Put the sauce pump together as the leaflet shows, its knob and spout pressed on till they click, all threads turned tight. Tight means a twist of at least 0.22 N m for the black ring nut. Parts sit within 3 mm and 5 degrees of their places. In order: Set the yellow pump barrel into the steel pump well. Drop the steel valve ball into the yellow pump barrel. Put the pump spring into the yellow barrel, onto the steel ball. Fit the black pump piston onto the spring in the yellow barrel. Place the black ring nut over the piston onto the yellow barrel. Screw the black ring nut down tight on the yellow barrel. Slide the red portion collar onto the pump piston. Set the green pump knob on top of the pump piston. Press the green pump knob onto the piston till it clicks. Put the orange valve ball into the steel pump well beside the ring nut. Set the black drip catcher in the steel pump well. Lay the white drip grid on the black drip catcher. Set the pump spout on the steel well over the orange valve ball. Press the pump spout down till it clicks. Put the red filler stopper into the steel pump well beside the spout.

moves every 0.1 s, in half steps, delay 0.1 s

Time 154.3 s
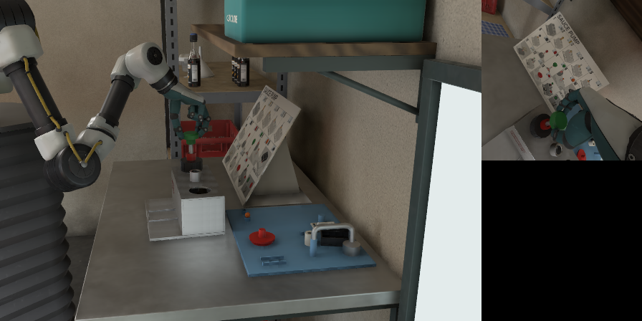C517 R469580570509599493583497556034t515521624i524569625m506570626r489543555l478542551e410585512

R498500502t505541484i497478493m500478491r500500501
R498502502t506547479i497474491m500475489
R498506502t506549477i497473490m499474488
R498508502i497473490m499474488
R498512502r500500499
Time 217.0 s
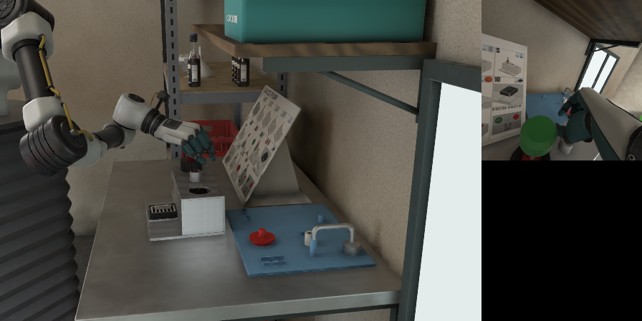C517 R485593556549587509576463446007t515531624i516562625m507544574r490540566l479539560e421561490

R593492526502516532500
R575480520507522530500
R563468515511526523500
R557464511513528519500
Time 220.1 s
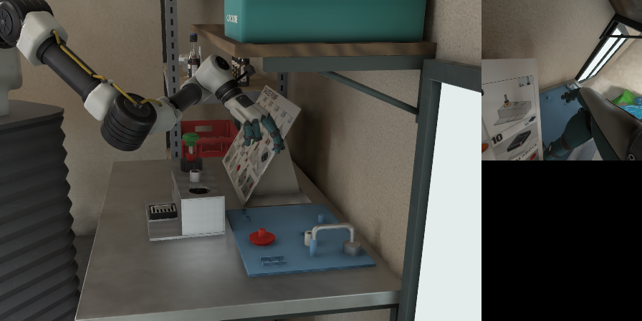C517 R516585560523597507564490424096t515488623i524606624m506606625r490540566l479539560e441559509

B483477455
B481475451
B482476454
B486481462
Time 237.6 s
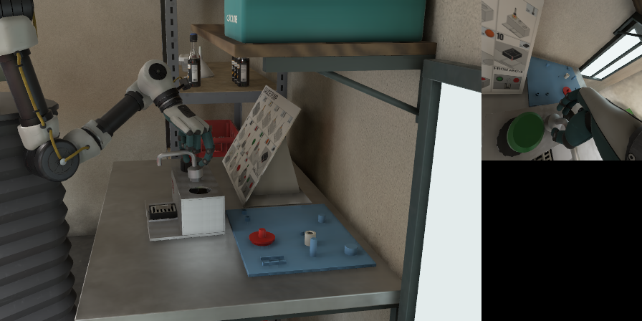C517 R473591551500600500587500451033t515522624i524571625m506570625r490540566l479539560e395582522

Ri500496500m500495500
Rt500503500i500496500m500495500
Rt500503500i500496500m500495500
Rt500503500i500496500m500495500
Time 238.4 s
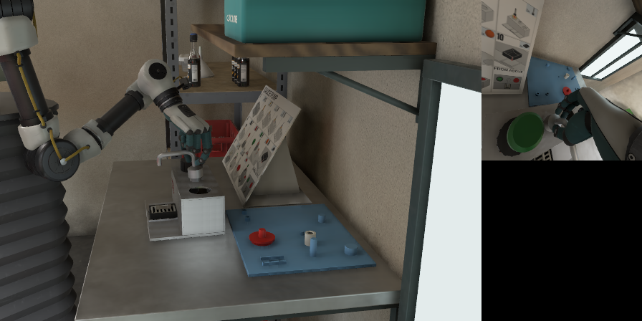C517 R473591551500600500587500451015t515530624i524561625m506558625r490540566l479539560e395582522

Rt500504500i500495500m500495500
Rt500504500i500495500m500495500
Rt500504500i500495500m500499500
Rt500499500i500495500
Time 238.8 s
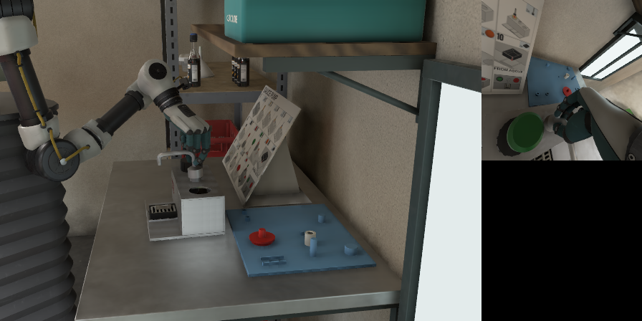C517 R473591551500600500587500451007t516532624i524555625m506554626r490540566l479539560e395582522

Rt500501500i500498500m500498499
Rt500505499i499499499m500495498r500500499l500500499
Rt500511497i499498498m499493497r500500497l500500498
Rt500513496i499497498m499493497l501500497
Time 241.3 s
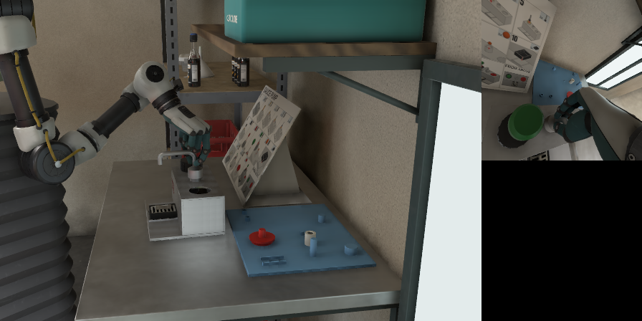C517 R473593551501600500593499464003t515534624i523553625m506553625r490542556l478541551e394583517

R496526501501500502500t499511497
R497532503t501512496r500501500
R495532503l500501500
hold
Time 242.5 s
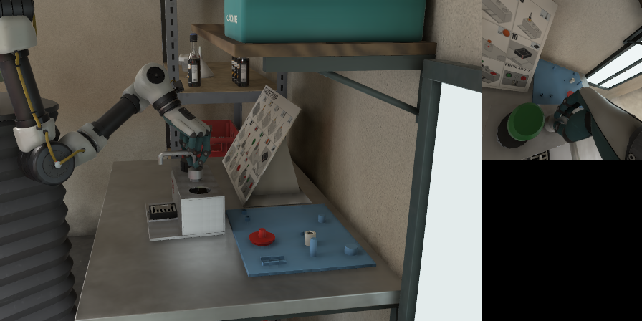C517 R473593551500600500593500464003t516535624i523553625m506553626r490543556l478542551e394583517

hold
Ri498495498m500492496
Rt501516495i498491497m500489494l501499500
R497496503t502525490i498487494m499485491
R497496503t501513496i499493497m499492496
Rt499500500i500501500m499500500l500501500
Rt499497500i499503500m499502500
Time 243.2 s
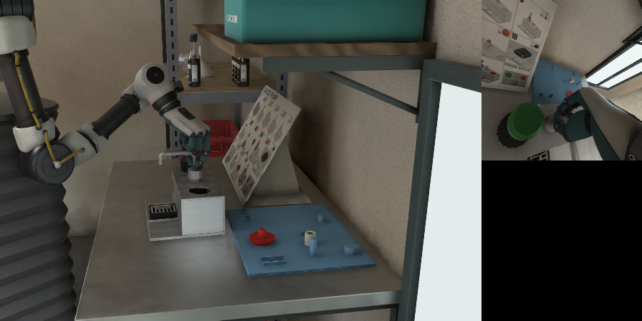C517 R473593551500600500593500464004t516535624i524554625m506554626r490543556l478542551e394583517

Rt499495500i500505500m500504500
R499498502t499489500i499512500m500514500r500499502l500499501
Rt500492500i499514500m500516499r500500504l501498504
Rt500496500i500510500r500499504l500498503
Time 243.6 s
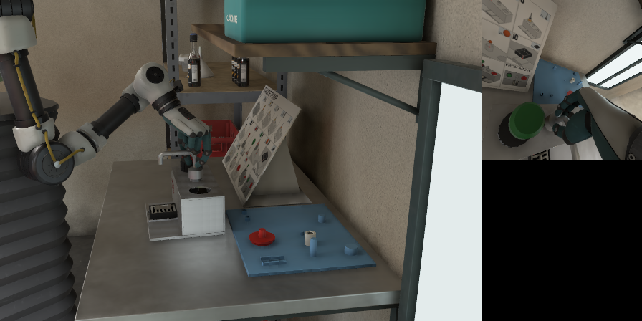C517 R473593551500600500593500464023t515526624i523564625m506565625r490542558l478541552e394583517

Ri500503500m500504500l501498505
Rm500498500r500497504l500500503
Rr500498504l500500503
Rm500498500r500499504l500500502
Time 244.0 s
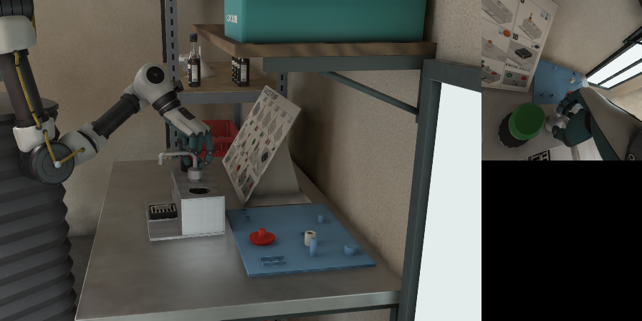C517 R473593551500600500593500464027t515526624i523567625m506568625r490540563l478540557e394583517

Rr500500502
Rr500500502l501500501
Rl501500501
hold
R499494502t500498500i500502500m500502500
R506480509l500499501
R519466516500502500500
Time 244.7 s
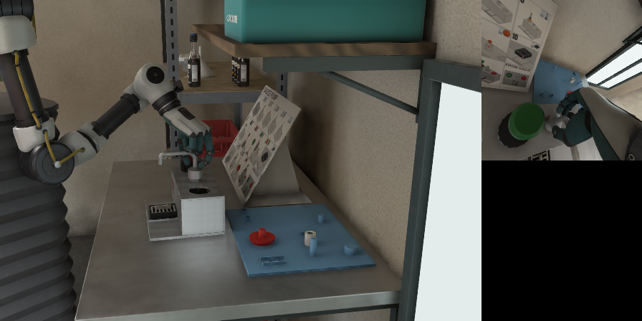C517 R473592551500600500593500464029t515525624i523568625m506569625r490540566l479539559e395582518

R544470517500504500500
R567486511500506500500
R582504489500506500500
R583518461500506500500
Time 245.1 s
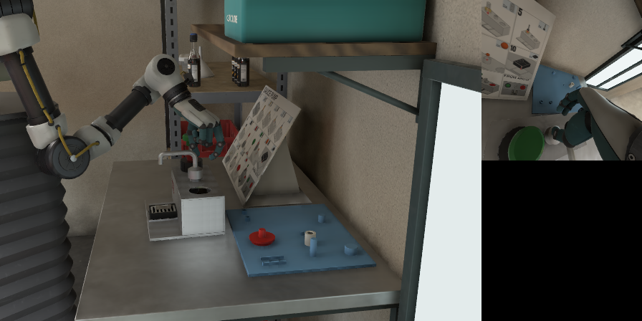C517 R486589553500600500592500460030t515524624i523569625m506569625r490540566l479539560e408579519

R569528434
R553534420499502498500
R543536412499502498500
R541536413
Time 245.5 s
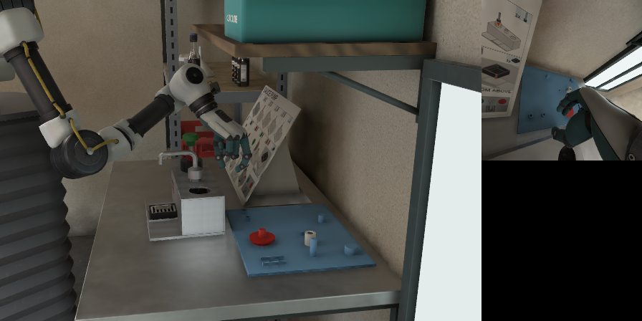C517 R498595540500600500591500459030t515524624i523569625m506569625r490540566l479539560e417574499

R541536413
R543536414499502498500
R540536419
R538538424500502500500
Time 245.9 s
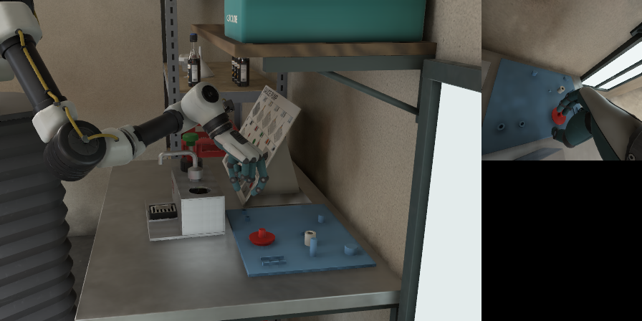C517 R507603522500600500591500458030t515524624i523569625m506569625r490540566l479539560e422564480

R528540443500502500500
R519540462
R507534481
R500524494
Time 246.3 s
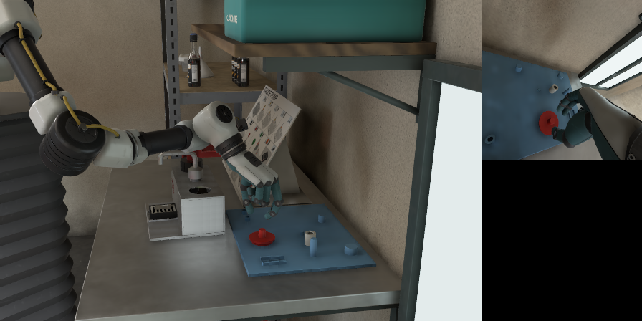C517 R513612511500600500590500457030t515524624i523569625m506569625r490540566l479539560e423561476

R498514501
hold
hold
hold
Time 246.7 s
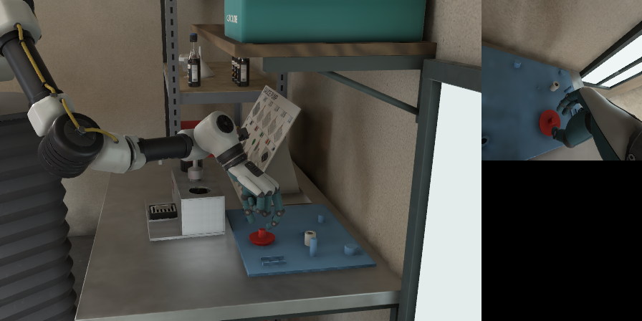C517 R513615511500600500590500457030t515524624i523569625m506569625r490540566l479539560e422562477

R501506502500502500500
R503516503t500505500i500496500m500495500
R501522504
R499516504m500495500
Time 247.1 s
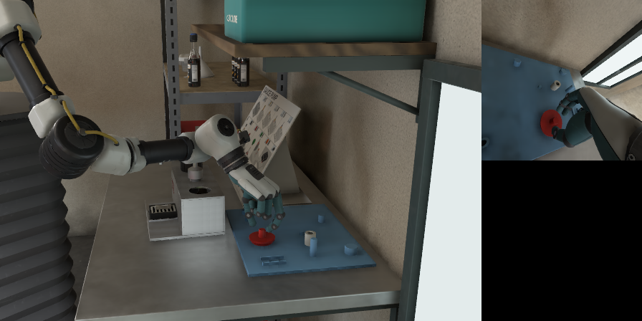C517 R513619511500600500590500456022t515528624i523566625m506565625r490540566l479539560e421564480

R499508502t500504500i500496500m500495500
Rt500503500i500496500m500495500
Rt500503500m500495500
Rt500503500i500496500m500495500
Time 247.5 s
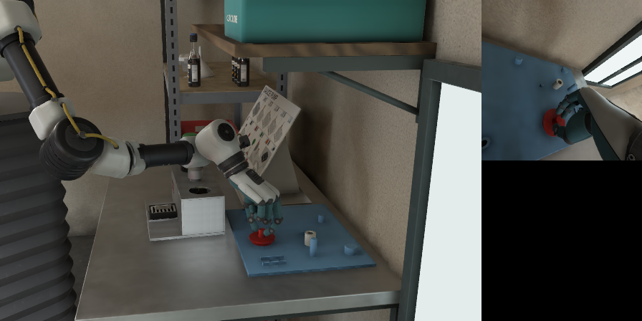C517 R513620511500600500590500456014t516531624i523562625m506560625r490540566l479539560e421565480

Rt499504500i500496500m500495500
Ri500496500m500495500
Rt500499500i500496500m500499500
Rt500499500i500495500m500500499
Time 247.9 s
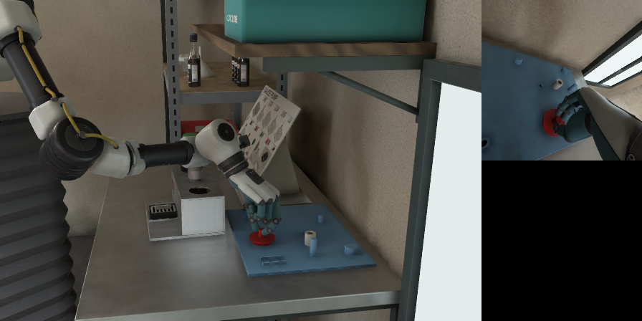C517 R513619511500600500590500456011t515532625i523558626m506557626r490540566l479539560e421565480

Rt500505499i500499500m500497499
R499486502t501511497i500499499m500495498r500501498l500501498
R497466503t501510498i500500499m500496499r500500497l501500497
R490440509i499498498m500496498
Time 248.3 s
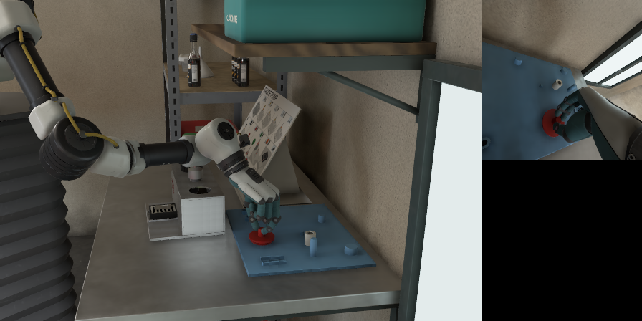C517 R513616511500600500590500456002t516539623i524557625m506554625r490540564l479539558e422564479

R476418519502504499500t500506498i499497499m500496498r500500497l501501497
R459408532t500504499i499497499m500497499r500500497l501500497
R444406538500504500500t499499502i501499502m500498502r500500503l500500503
R429416544i501499501m500499502
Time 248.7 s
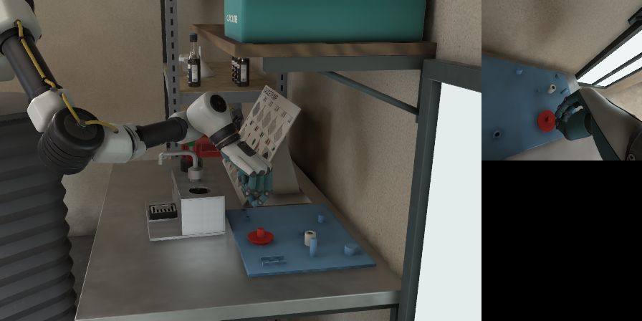C517 R506600516501600500589499454000t516542623i523555624m506551624r490540562l479539556e424558472

R416430549t499500502i501498501
R407452556501498502500
R402472559501496502500t500505498i499497499m500497498
R409492555t500510496i499495498m500495497r500500497l500500498
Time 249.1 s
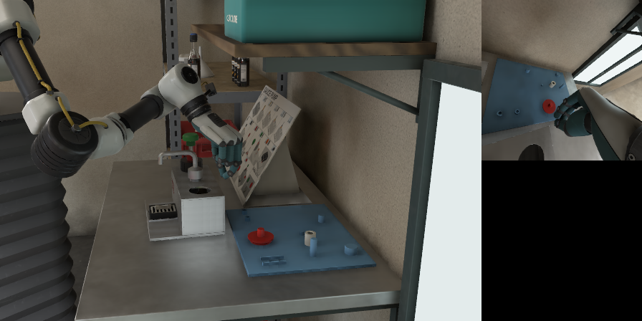C517 R488590526501600500589499455000t516541625i524553625m506551625r490540566l479539560e417565477

R426508547498498501500t501512496i499494498m499494497l501500497
R452516531498498501500t500503499i500498500m500498499r500500497
R477518516r500500497l501500497
R495514505
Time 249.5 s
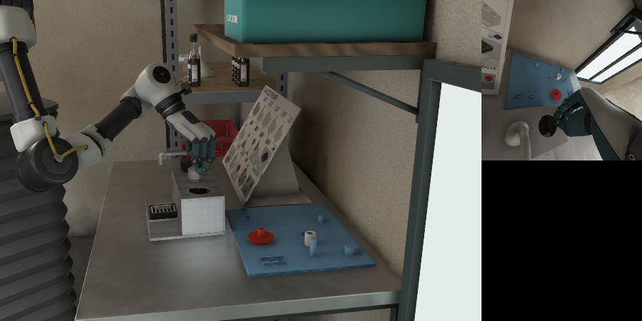C517 R477592532501600500590499456000t516542624i524552625m507550625r490540562l479539556e404576489

R501510502r500501498l500501498
R498506501
hold
hold
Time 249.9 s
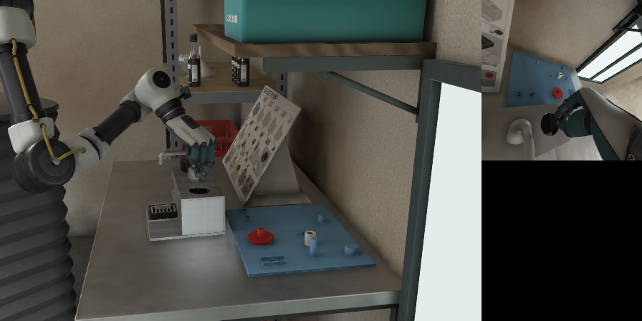C517 R477594532500600500590499456000t516542624i524551625m507550625r491541560l479540554e403577490

R499498504
hold
hold
hold
hold
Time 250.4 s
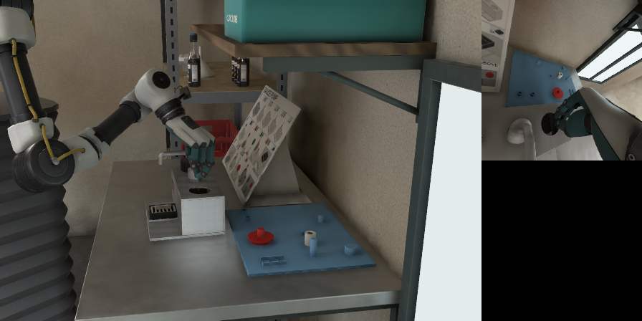C517 R477594532500600500590499456000t516542624i524551625m507550625r491541560l479540554e403577490

R505484497
R516472490t500498500i500503500m500504500r499500501l500500501
R540480473t499489501i502512501m500512501r499500503l500500503
R563500458500498500500t499484500i501516500m500518500r500500504
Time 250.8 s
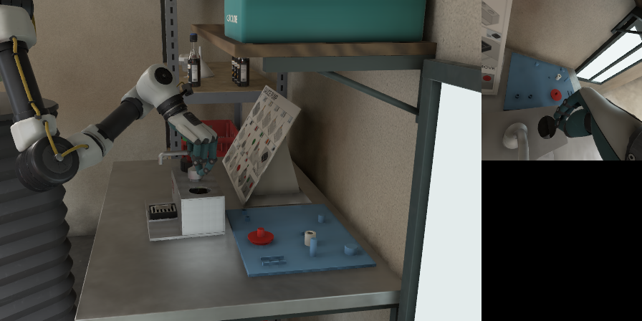C517 R483592529501600500590499456006t515537625i525558626m507557625r490541562l479540556e410572484

R575520447t499485500i500515500m499516500r500500505l500500503
R577532446r500500502
R573546454t500496500r500500502
R567556464l500499501
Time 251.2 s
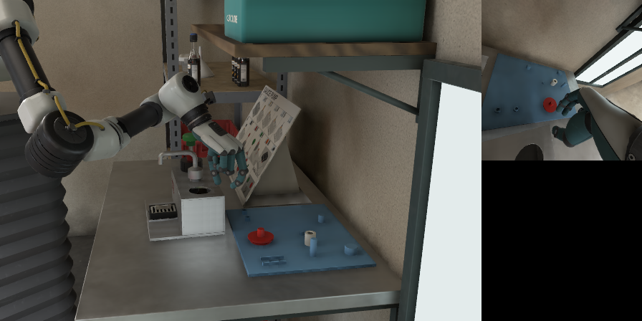C517 R497598519500600500590500457029t515525624i524569625m506569625r490540565l478540558e420558470

R568560467500500500500
R567556472
R554548477
R538540486
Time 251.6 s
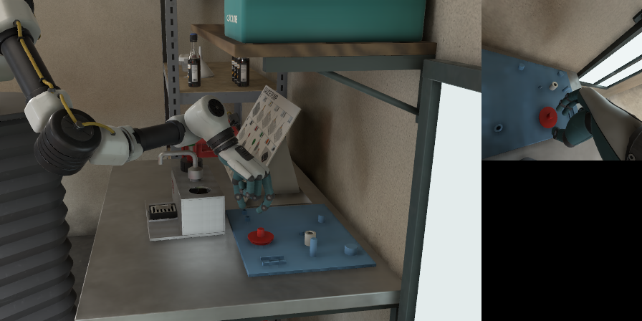C517 R510610513499600500590501457030t515524624i524569625m506570625r490540566l478539559e423561475

R517530495
R504522501
hold
hold
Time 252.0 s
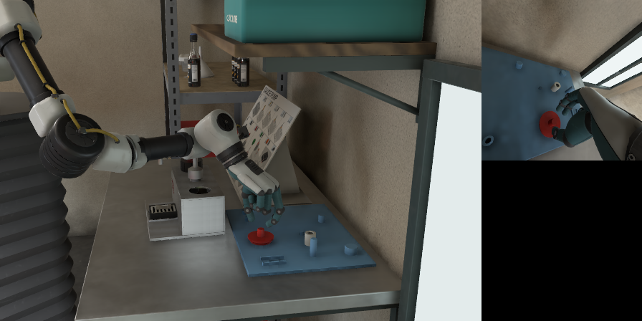C517 R513615512500600500590500457030t515524624i524569625m506570625r490540566l478539559e422563478

R499498502
hold
hold
R499510502
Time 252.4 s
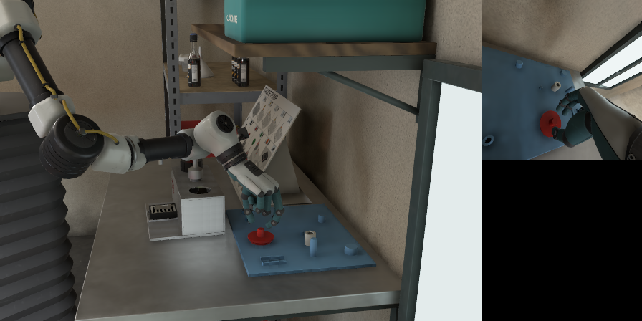C517 R513615512500600500590500457030t515524624i524569625m506570625r490540566l478539559e422563478

R497524503t500506500i500495500m500496500
R496528501500502500500
R498520501i500494500m500496500
R498510501t500505500i500494500m500496500
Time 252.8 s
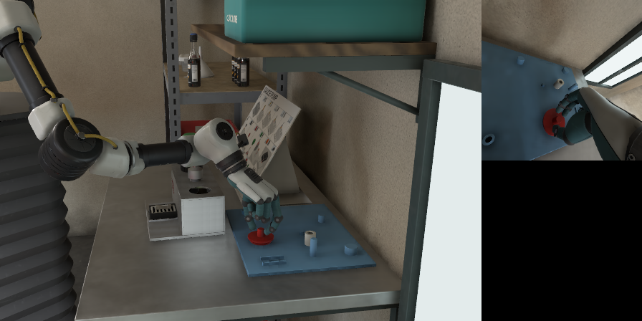C517 R512620512500600500590500456021t515530624i524565626m506566625r490540566l478539559e420566481

Rt500504500i500494500m500496500
R499498502t500504500i500494500m500496500
Rt500504500i500494500m500496500
Rt500505500i500494500m500496500
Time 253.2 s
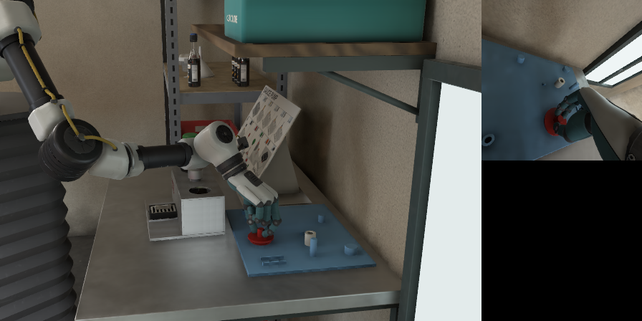C517 R512621512500600500590500456010t515534625i525558626m506561625r490540566l478539559e420566481

Rt500499500i499499500m500496501
Rt500499499i499500499m500495500
R498498501t501507498i498494498m500498499r500500499
Rt502515496i499492498m500498498r500500497l501501498
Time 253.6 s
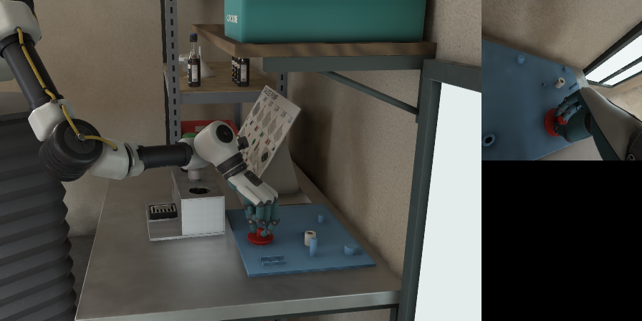C517 R512621512500600500590500456010t515532625i524557626m506558626r490540566l478539559e420566481

R498488501t502516496
R498470501t501514496m500497498r500500497l501501497
R495448505t502511497i498492497m500495498r500500497
R488428509r500500497l500500498
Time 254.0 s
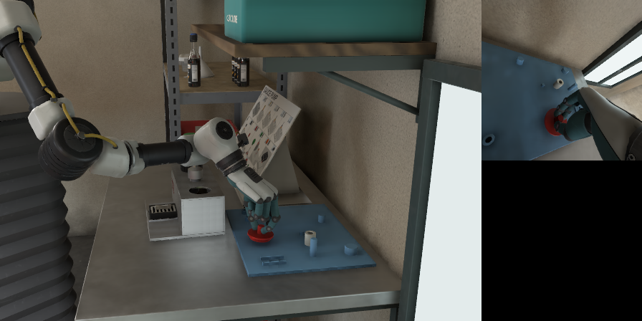C517 R512616512500600500590500456007t514536624i525557626m506560625r490540563l479540556e421564479

R477418523r500500497l500500498
R466414536t502512496i498492497r500500497l500500498
R455418549t503514495i498491497m500494497l500501498
R446426554500498500500t503516495r500501497l500501498
